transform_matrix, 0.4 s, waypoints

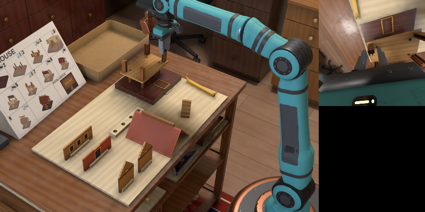R 744 -62 1022, 0 1 -100, 2 100 1, 30. Base. Camera -159 1347 2116, 42 -64 -64, -83 -56 2
matrix: -1.000 0.020 -0.005 0.744 0.020 1.000 0.006 -0.062 0.005 0.006 -1.000 1.022; gripper: 0.030
base: 0.000 0.000 0.000

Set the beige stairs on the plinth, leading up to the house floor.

matrix: -0.887 0.462 0.001 0.657 0.462 0.887 0.007 -0.003 0.002 0.007 -1.000 1.044; gripper: 0.050
